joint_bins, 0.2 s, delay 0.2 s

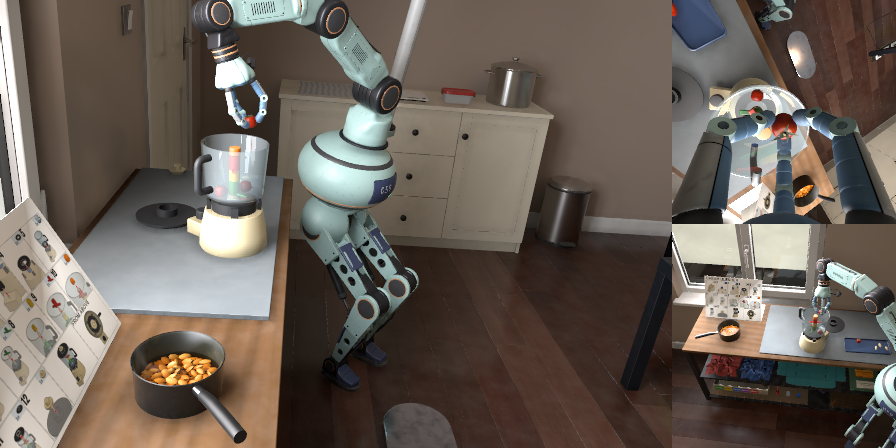R joints 100 48 51 23 100 -84, -46 -580 335, 27 24 -93, 93 -32 18, 24, tips 0 -20 146, 18 9 146, -17 10 145. Torso joints 207. Base. Camera 931 -1665 694, -50 77 -39, 82 57 9

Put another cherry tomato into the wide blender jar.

126 133 137 129 116 123 17 128 128 128 128 128 128 128 128 128 128 128 128 128
